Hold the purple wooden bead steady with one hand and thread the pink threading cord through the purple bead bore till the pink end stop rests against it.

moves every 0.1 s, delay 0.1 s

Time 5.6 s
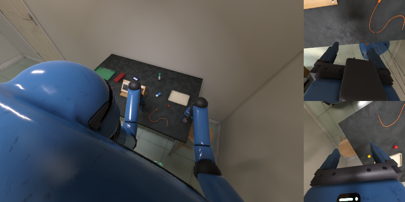C554 R563687337500600500423500564094e554636258 L472687368500600500577500436094e467651292

hold
B500501500
B499505500
B498510500
B496515500
B495520500
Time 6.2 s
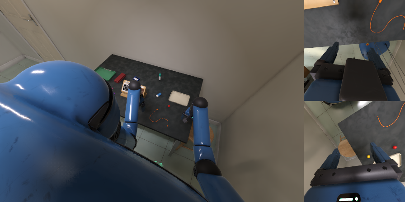C554 R562688337500600500423500564094e552636258 L472687368500600500577500436094e465651293

B494524500
B494528500
B493532499
B492536499
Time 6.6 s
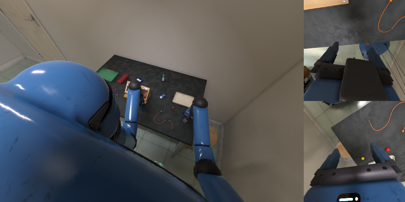C554 R563687337500600500423500564094e552636259 L472687368500600500577500436094e465651293

B490539500
B490542500
L498500500 B490545499
B489547499
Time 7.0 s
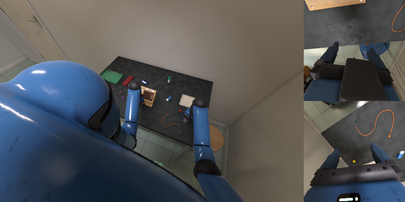C554 R563687337500600500423500564094e551636259 L472687368500600500577500436094e464651293

B488548500
B489549500
B489550500
B488550499
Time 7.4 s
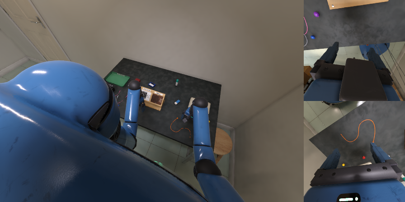C554 R563688337500600500423500564094e551636259 L472687368500600500577500436094e464651293

B488550499
B489549500
B489547500
B489545499
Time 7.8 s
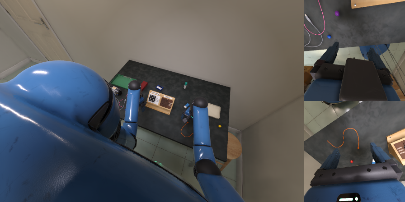C554 R563687337500600500423500564094e552636259 L472687368500600500577500436094e465651293

B490543499
B491540500
B491537500
B492534500
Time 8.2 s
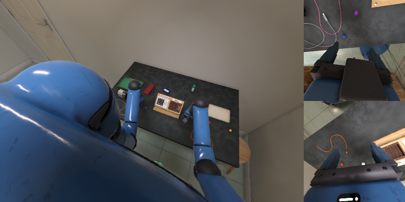C554 R563687337500600500423500564094e552636258 L472687368500600500577500436094e465651292

B493530500
B494525500
B495521500
B496517500
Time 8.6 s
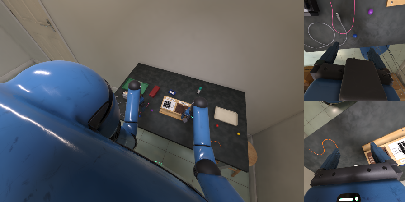C554 R563687336500600500423500564094e554636258 L473688368500600500577500436094e466651292

B497512499
B499507499
hold
B499504500
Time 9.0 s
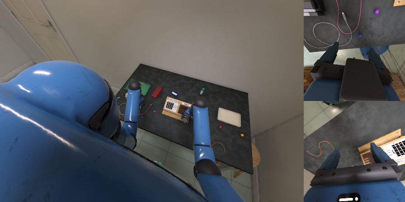C554 R563687337500600500423500564094e555636258 L473687368500600500577500436094e467651292

B498508499
B498514497
B498520496
B497526495
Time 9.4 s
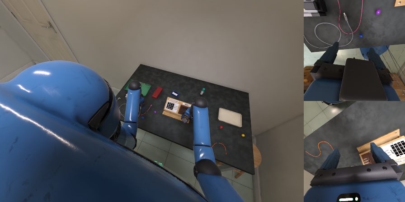C554 R562688337500600500423500564094e552636259 L472687368500600500577500436094e464651293

B496530494
B495534493
B494538492
B494541491
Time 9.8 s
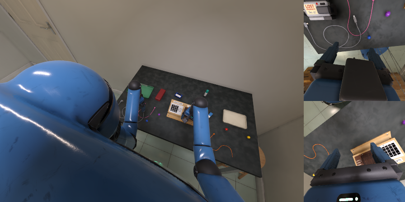C554 R563688337500600500423500564094e552636258 L472687368500600500577500436094e465651293

B494544490
B494547490
B493550490
B493551489
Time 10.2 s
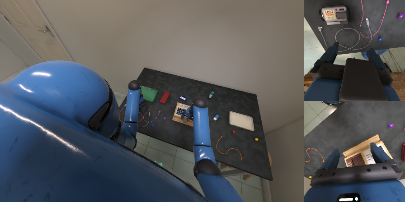C554 R563687337500600500423500564094e551636259 L472687368500600500577500436094e464651294

B493552489
B493552490
B493551489
B493550489
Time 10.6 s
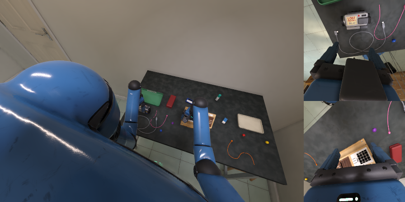C554 R563688337500600500423500564094e552636259 L472687368500600500577500436094e465651293

B494549490
B494547490
B494544491
B494541492
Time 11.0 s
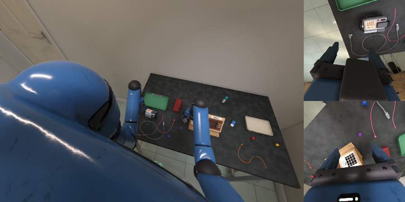C554 R563688337500600500423500564094e552636258 L472687368500600500577500436094e465651293

B495537492
B495533493
B496528494
B497524495
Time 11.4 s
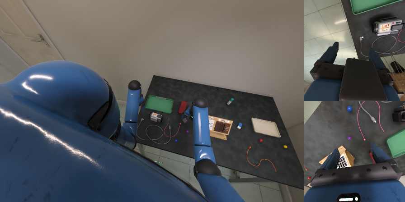C554 R563688337500600500423500564094e553636258 L472687368500600500577500436094e466651292

B498519496
B498513497
B499507498
hold
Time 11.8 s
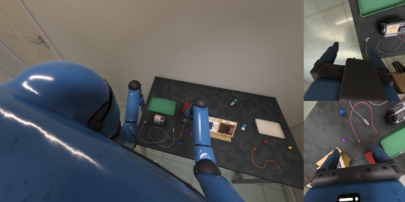C554 R563688336500600500423500564094e554636257 L473688368500600500577500436094e467651291

hold
hold
hold
hold
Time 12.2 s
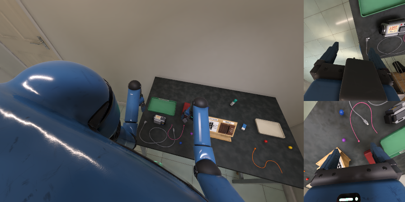C554 R563688337500600500423500564094e554636258 L472687368500600500577500436094e466651292

hold
R500503500e500503500 L500503500e500503500
R500511499e500511500 L500510499e500511500
R501518499e500518500 L500518499e500518500
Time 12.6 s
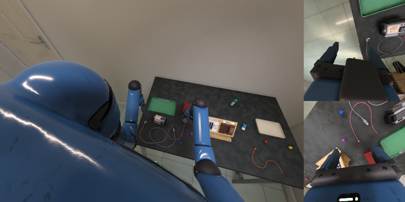C554 R563688337500600500423500564094e554637258 L473688368500600500577500436094e467652291

R500521500e500521500 L500522500e500521500
R500520501e500521500 L500520501e500521501
R500514501e500516500 L500514500e500517501
R500505500
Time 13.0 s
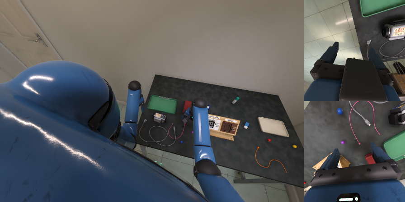C554 R563688337500600500423500564094e554637258 L472688368500600500577500436094e467652291

hold
hold
hold
hold
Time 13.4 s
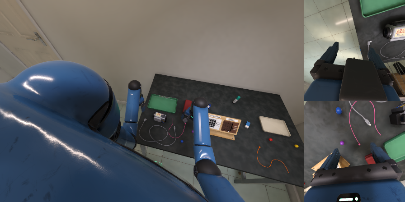C554 R563687337500600500423500564094e554636258 L472687368500600500577500436094e467651292

R504498499500494500500 L510500501500506500500
R509494498500487500500 L523499501500513500500
R516490497500480500500 L538498500500521500500
R522487496500473500500 L550498499500528500500
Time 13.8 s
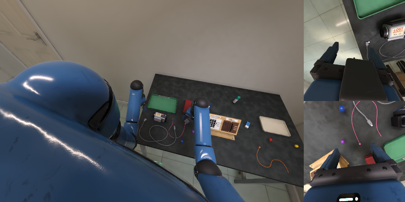C554 R566686336500600500415500553094e556636257 L479687368500600500567500426094e469651293

R526484494500468500500 L555497496500532500500
R527484494500465500500 L555497492500534500497
R527485495500465500500 L551499485500535499500
R526486495500465500484 L547500478500535499484
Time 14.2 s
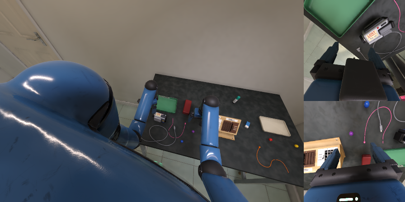C554 R577679334500600500400500506094e560635257 L503686366499600500523500403093e474650295

R526488494500465499500 L544502472500535499500
R526490494500465499471 L541503469500534499487
R526492494499466500500 L540504470500533500500
R525493495500467500465 L540506473499532500487
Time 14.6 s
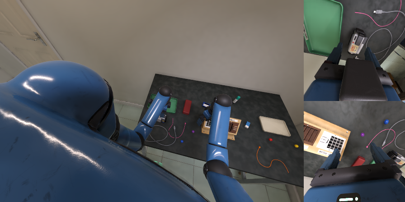C554 R589674332500600500411500455079e566634258 L522687354500600500471500404066e478651291

R525494495500467500500 L543508478499532499500
R526495495500466500493 L547509482500533499500
R527497494500465499500 L549510483500534499500
R527498494500465499500 L549511483500534500500
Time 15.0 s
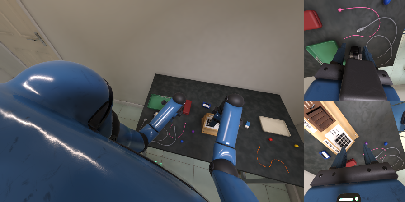C554 R600672329499600500445500417050e571633258 L542691344500600500428500430053e486649292

R527499495500465500500 L548512483500533500500
R526501495500465500500 L548513483499533499500
R524502495500467500500 L546513485499532499500
R522501495500470500500 L541512486500528499500
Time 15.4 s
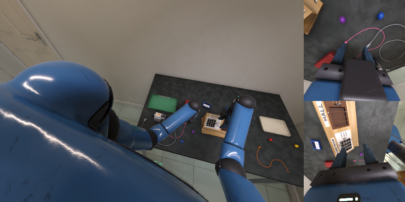C554 R612672327500600500495500400050e576630258 L563697337499600500403499475053e498644295

R517500496500477499500 L531509489500521499500
R511500497500486499500 L520505493500514499500
R505500499500493500500 L509502497500507499500
hold
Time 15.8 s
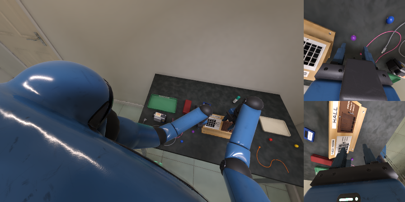C554 R618672326500600500524500403050e579629258 L575700333500600500400500503053e505641295

hold
L500500501
hold
hold
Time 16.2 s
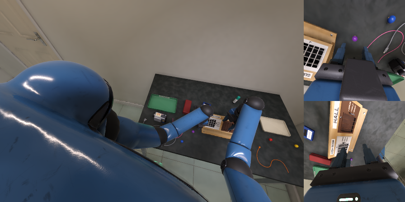C554 R619672326500600500525500403050e579629258 L576701333500600500400500504053e505641295

L500505497500498500494
L500512493500497500486
L499517491500496500500
L500519490500495500481
